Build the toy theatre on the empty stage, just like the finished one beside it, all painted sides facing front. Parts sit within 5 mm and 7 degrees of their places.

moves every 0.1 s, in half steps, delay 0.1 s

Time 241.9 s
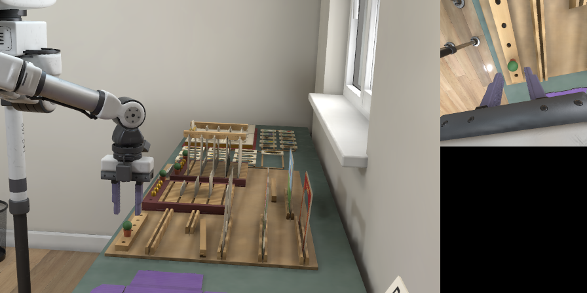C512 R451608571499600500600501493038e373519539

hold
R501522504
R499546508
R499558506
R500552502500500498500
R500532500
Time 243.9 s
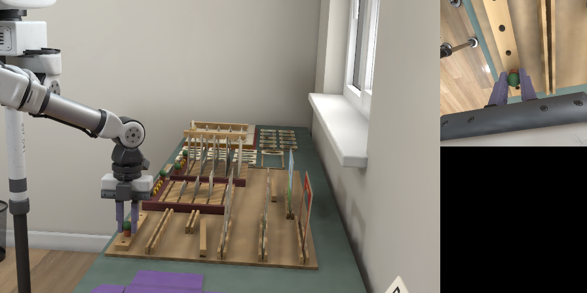C512 R451618572500600499600500493020e375525537

R502448532
R505458564
R509474596
R514488611
R513496621
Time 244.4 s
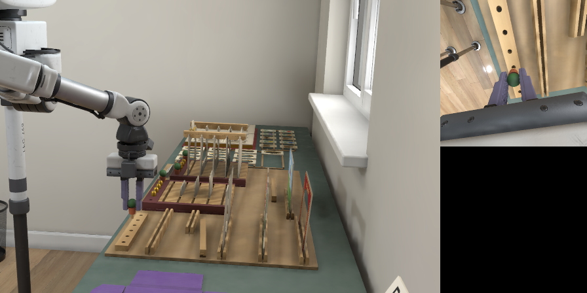C512 R452609589500600499600500493020e385520538

R513496623
R513494623
R513496621
R513496619
R510496612
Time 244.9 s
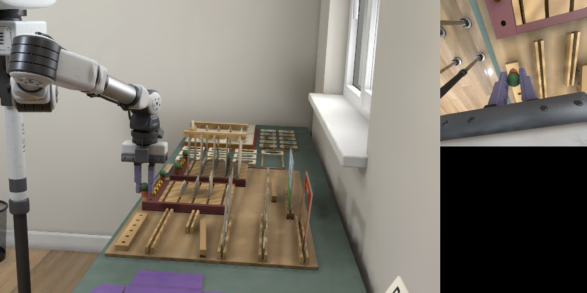C512 R455608619500600498600500493020e417520544

R509496590
R507498564
R505506534
R502514512
hold
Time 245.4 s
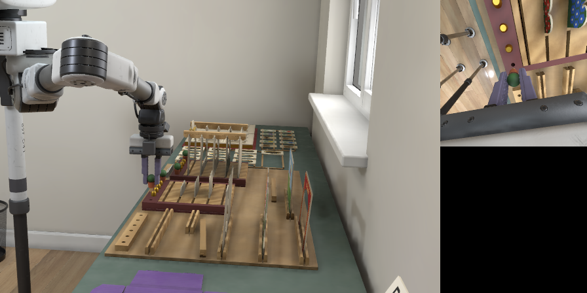C512 R457610634500600499600500493020e433521552

R500504498
hold
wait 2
R500512502502500500500
R501522506
R499522504
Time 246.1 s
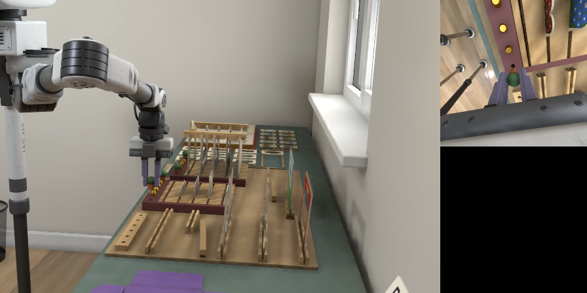C512 R457611634500600499600500493020e433523552

R500514498
R499510494
R499512494
R500516498
R500520502
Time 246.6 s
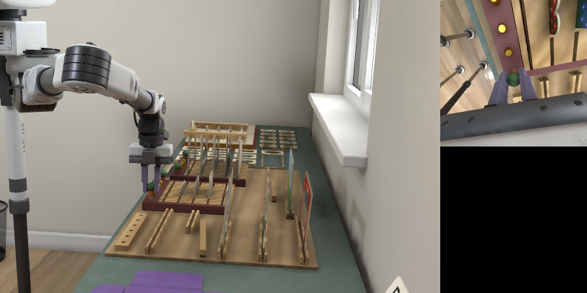C512 R457615633500600500600500493020e434525552

R500514502
hold
hold
R500502500500500500518
hold
hold
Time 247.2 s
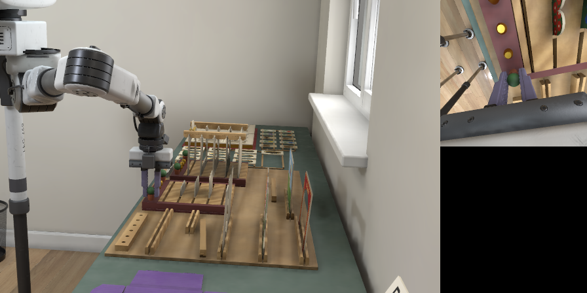C512 R457617634500600500600500493020e435526552

hold
hold
hold
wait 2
R500480500500500500487
R500456500
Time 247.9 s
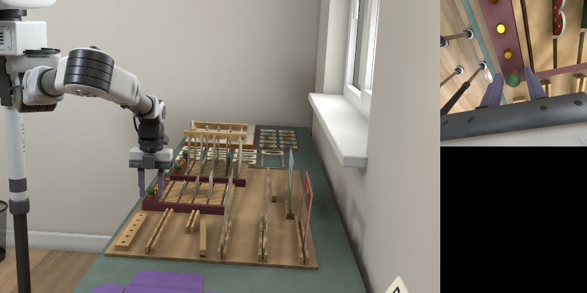C512 R457616634500600500600500493038e434525552

R506432497
R517422494
R546428483
R575444471
R594456463
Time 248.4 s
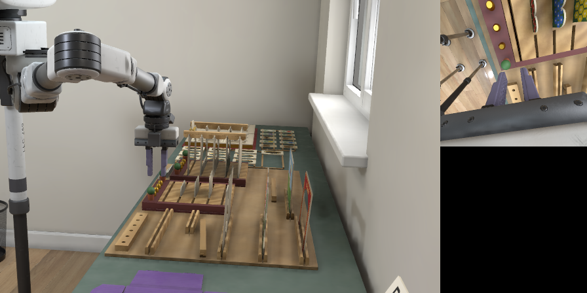C512 R465599631500600500600500493025e429517551

R598460462
R600460462
R600460462
R600462462
R600466462
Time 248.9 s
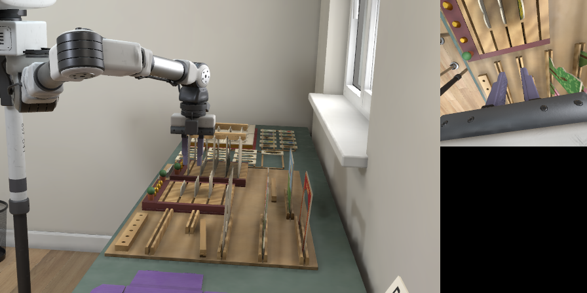C512 R490589621500600500600500493025e432517553

R602474462
R603482459
R605490459498500500500
R605494459
R602494462
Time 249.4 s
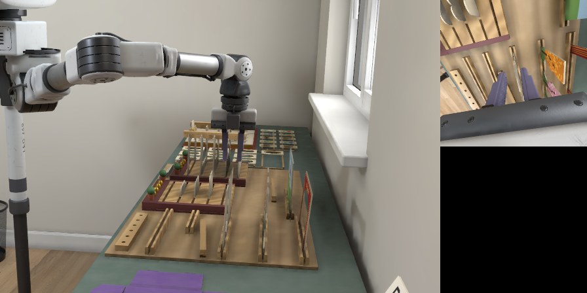C512 R518585610499600500600501493025e442520560

R594494465
R575496471
R552498481
R527500488
hold
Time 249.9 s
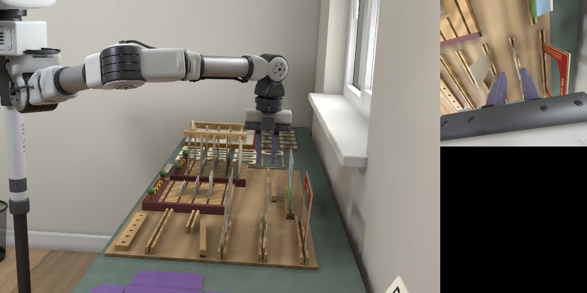C512 R532584605499600500600501493025e451524568

R502500500
hold
hold
R498520502
R494540503
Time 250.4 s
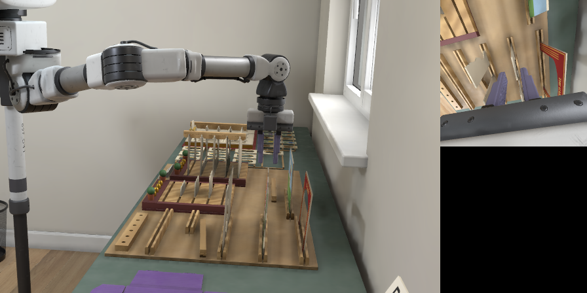C512 R533585605499600499600501493025e451524568

R496552503
R498546500
R500528500
hold
hold
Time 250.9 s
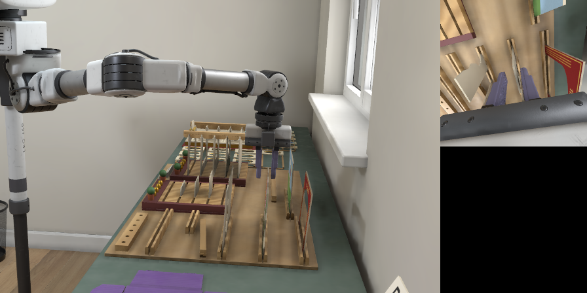C512 R532594605499600499600501493025e451528567

R500500500
hold
R500500500500500500475
hold
hold
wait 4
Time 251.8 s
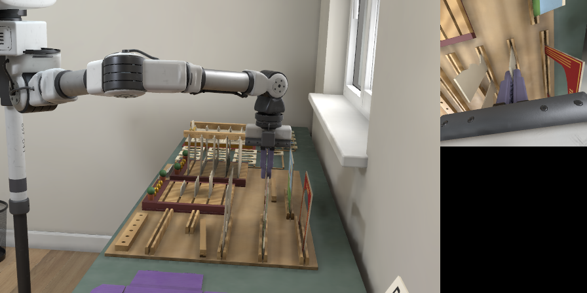C512 R532594605499600499600501493003e451528567

hold
R500480500
R498460502
R494444517
R487444536
R477458568498500500500
R470478589496500501500
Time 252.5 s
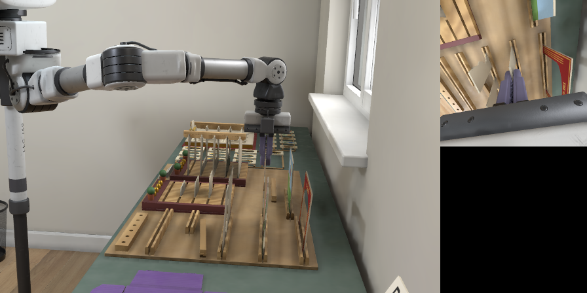C512 R530583610500600499600500493003e451522569

R464490604496500501500
R464492606496500501500
R464492606494500501500
R464492606494500501500
R464492606494500501500
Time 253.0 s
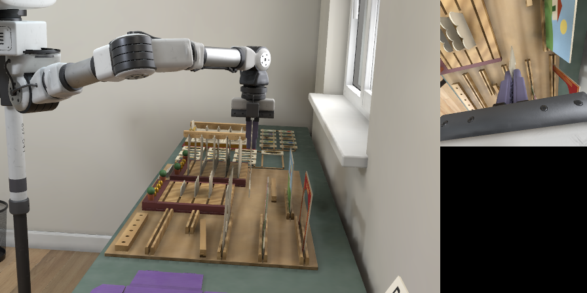C512 R522580635499600494600500493003e456517579

R464492606494500501500
R464494606494500501500
R462494606494500501500
R460492605
R455492599496500503500
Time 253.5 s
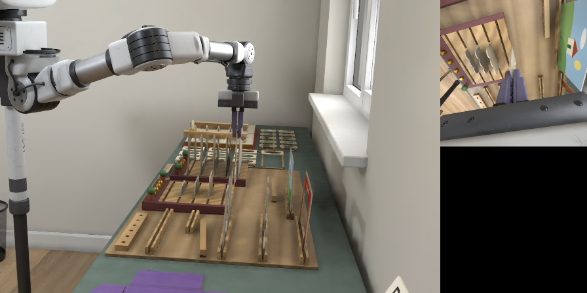C512 R511578665499599488600500493003e463514595

R448500576e518512542
R442510548e514524516
R452524521e507524493
R466530505
R484530498
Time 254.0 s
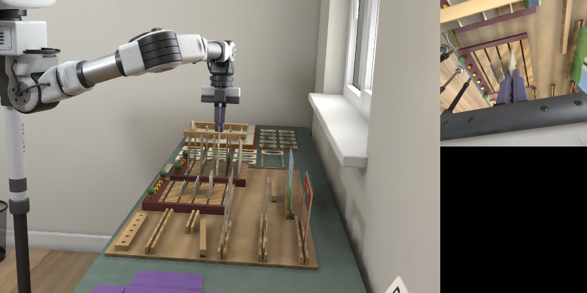C512 R500581676498599487600501493003e466518600

R494522499
R500512498
hold
hold
hold
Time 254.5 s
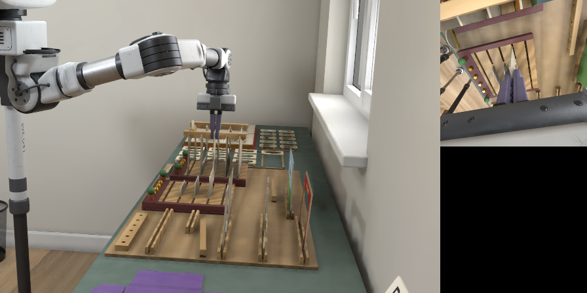C512 R499584675498599487600501493003e466519599

hold
R502506500500500498500
R502512500
R500516500
R500516500
R501510506
R501506508
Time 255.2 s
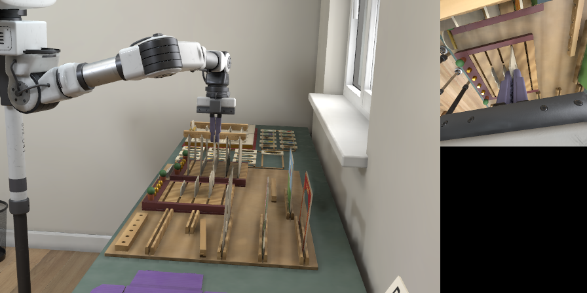C512 R499588675499599487600500493003e467520599

R500508498508500499500
R500516484518500498500
R499522476520500499500
R499522478516500500500
R504514487508500503500
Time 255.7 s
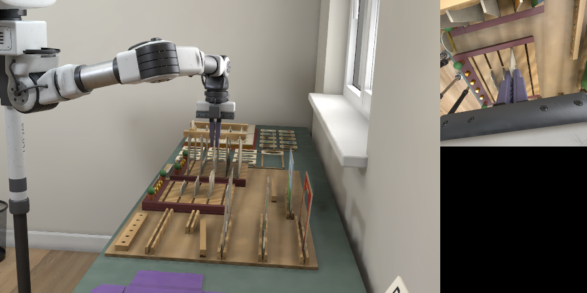C512 R499592673499600498600500493003e465524590

R507506495503500506500
R508502499499500506500
hold
hold
hold
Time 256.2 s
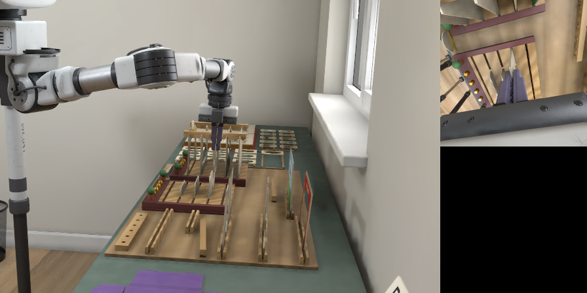C512 R500592672496600500600504493003e465526590

R500502498500500498518
hold
hold
R502502500498500500500
hold
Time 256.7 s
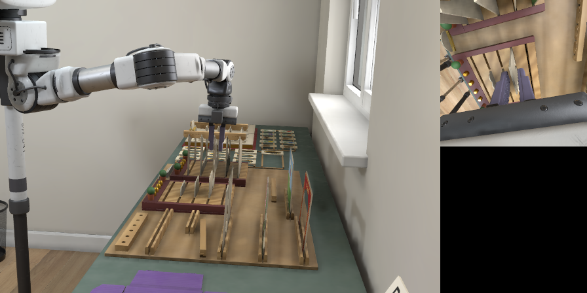C512 R500592672496600500600504493021e465526590

hold
hold
hold
R500478500500500500505
R499456496
R505442481
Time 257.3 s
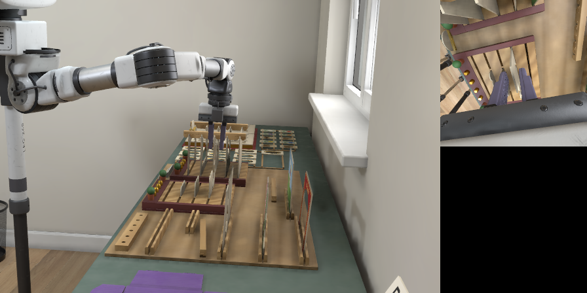C512 R500588672496600500600504493021e464524590

R510448458
R520468427
R525488402
R529502389500500498500
R531504387
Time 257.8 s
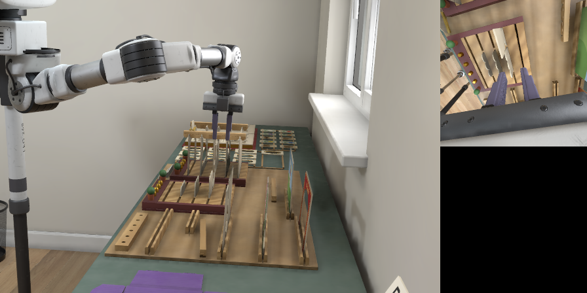C512 R505581650497600500600503493026e457521578

R530502385
R530502385
R530502385
R530504385498500498500
R530502385
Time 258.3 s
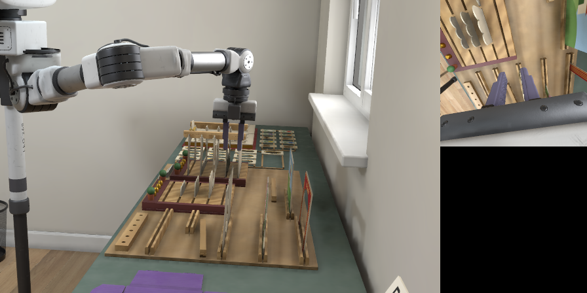C512 R512582624497600500600503493026e447523564

R529502387
R529502387500500498500
R530504385
R530502385
R530502385
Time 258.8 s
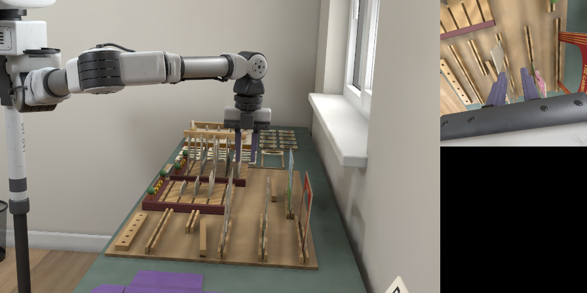C512 R520583596499600500600501493026e439526556

R530502385498502498500
R529504387
R527502391
R526502397
R521502418
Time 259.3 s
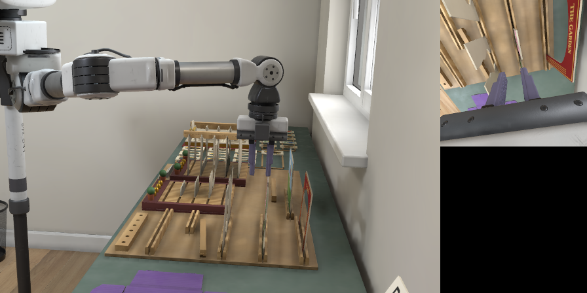C512 R527583568499600499600501492026e438529554

R516502441
R508500471
hold
hold
hold
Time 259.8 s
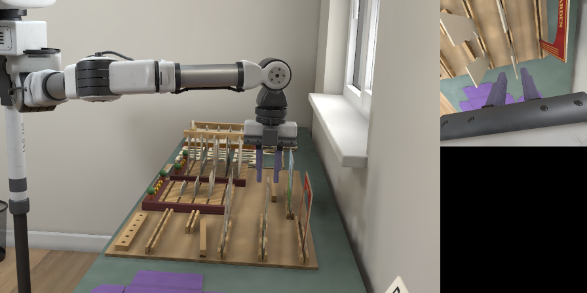C512 R529583560499600499600501492026e439529555

hold
R498522502
R496542503500498500500
R496554503
R498546500
R500530500
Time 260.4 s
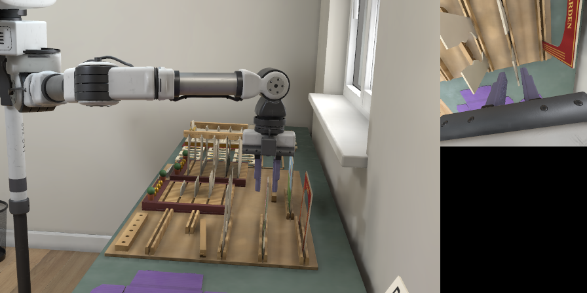C512 R529592561499600499600501493026e439534554

hold
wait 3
R500500500500500500475
hold
hold
hold
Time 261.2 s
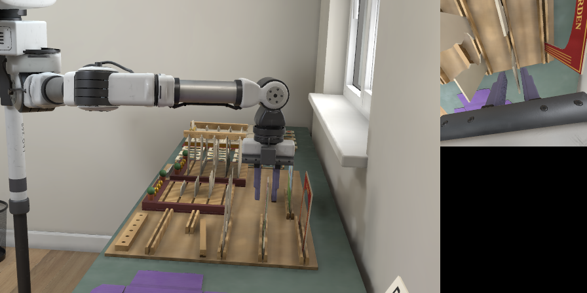C512 R529594561499600499600501493018e439534554

hold
hold
hold
hold
R500478500
R498454502
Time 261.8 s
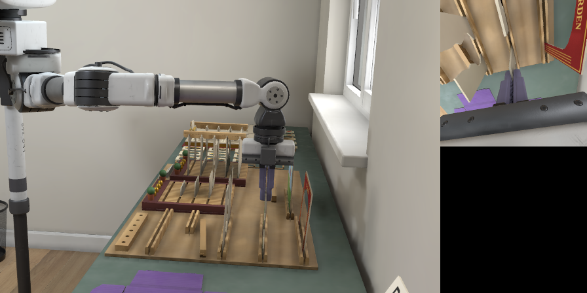C512 R529593561499600499600501493003e439534554

R488428514
R474416530
R467412551
R464420572498500500500
R465426582
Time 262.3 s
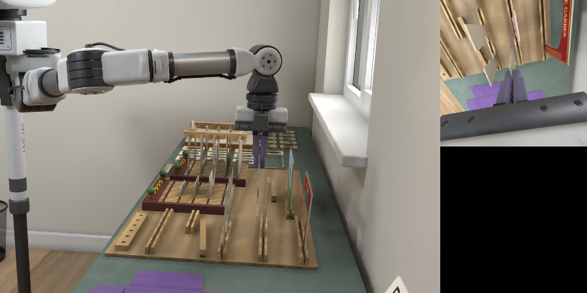C512 R522571572500600498600500493003e435523553

R470426587498500500500
R472426587
R474430588498500500500
R471444595
R470462601496500503500
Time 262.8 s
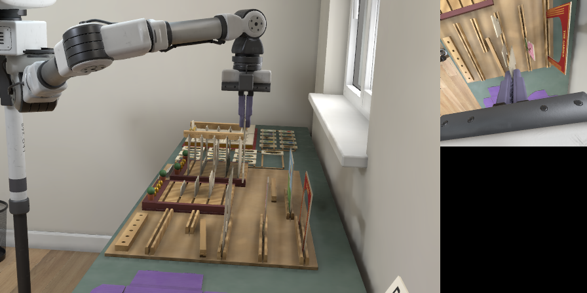C512 R514555594500600496600500493003e434512557

R466482606496500503500
R465494610496500501500
R465504610496500501500
R465508612496500501500e535500531
R467516610496500501500e545518532
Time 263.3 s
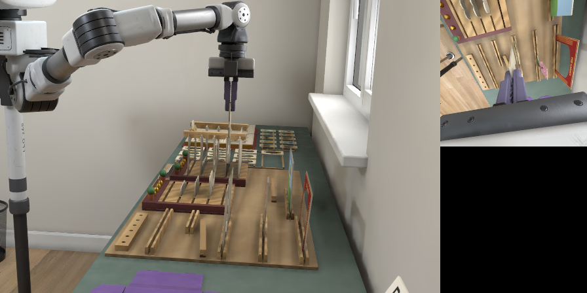C512 R506554622499600491600500493003e440507565

R467524608496500501500
R467528608
R467528608498500500500
R467530608498500500500
R467530608496500501500
